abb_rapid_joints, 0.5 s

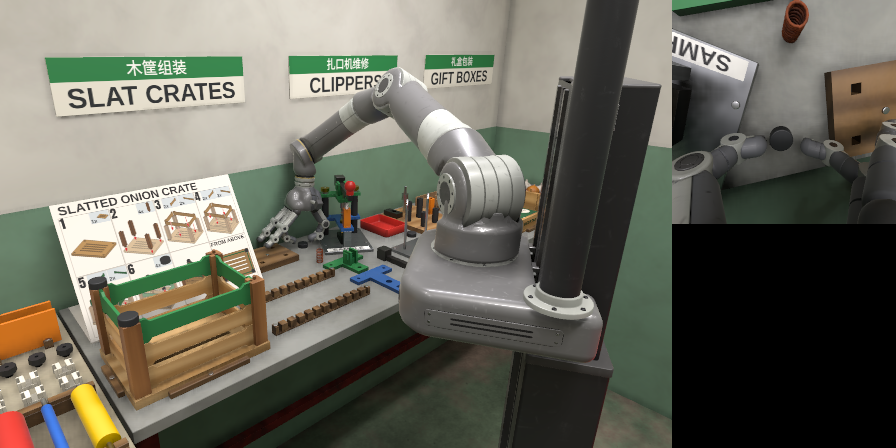R joints 60 66 31 65 -46 70 -96, 572 -449 18, 2 12 -99, 69 72 10, 40, tips 0 -33 158, 30 123 159, 0 30 160, -30 124 157. Torso joints 762. Base. Camera 54 801 570, 29 -89 -34, -95 -31 0
MoveAbsJ [60.1,65.9,31.5,65.0,-45.9,70.2,-95.9], vmax, fine, tool0;
g_MoveTo 39.6;
Set_thumb [0.0,-32.7,157.6];
Set_index [30.3,122.9,158.7];
Set_middle [0.0,30.2,160.2];
Set_ring [-30.3,124.4,157.2];
Set_torso [761.9];
Set_base [0.0,0.0,0.0];

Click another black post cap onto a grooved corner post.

MoveAbsJ [59.9,66.8,31.3,64.6,-45.9,69.7,-95.8], vmax, fine, tool0;
g_MoveTo 29.3;
Set_thumb [0.0,-26.4,158.3];
Set_index [30.3,125.2,157.1];
Set_middle [0.0,25.2,160.2];
